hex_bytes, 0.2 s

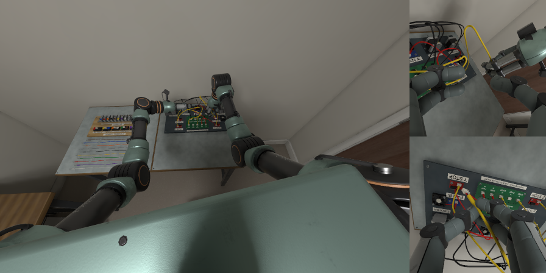R 48 622 525, -10 99 10, -94 -6 -34, 0, tips 0 -6 145, 12 5 146, -12 4 146. L -88 555 518, 82 40 41, 58 -61 -54, 29, tips 0 24 129, 12 -23 130, -12 -23 130. Base. Camera 812, 0 86 51, 100 0 0

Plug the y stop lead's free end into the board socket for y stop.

800800800800800800FFF800800800800800800800800800800800800800800800C3E800800800800800800800800800800800800
